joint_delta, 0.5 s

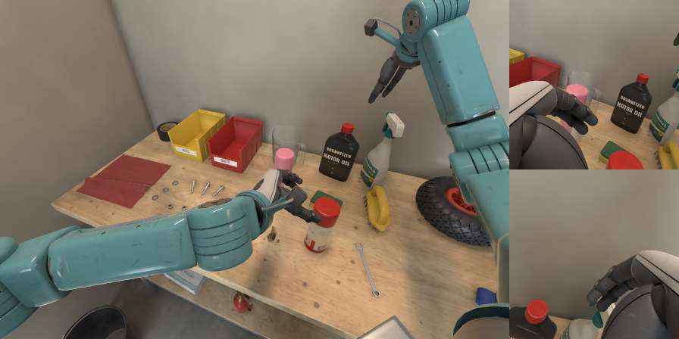R joints 61 55 -13 88 28 -108 60, 504 -555 374, 22 9 -97, 40 -92 0, 54, tips 15 12 124, 21 82 125, 5 82 126. L joints 72 1 -85 112 21 -64 126, 335 -235 277, -13 -80 -58, -99 16 0, 80, tips 15 1 124, 21 -95 126, 4 -94 125. Torso joints 436. Camera 109 -33 601, 70 -30 -65, -39 -92 0

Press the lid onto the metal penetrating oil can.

Rt500500500i500500500m500500500 L506510514542506458510499t500500500m500500500
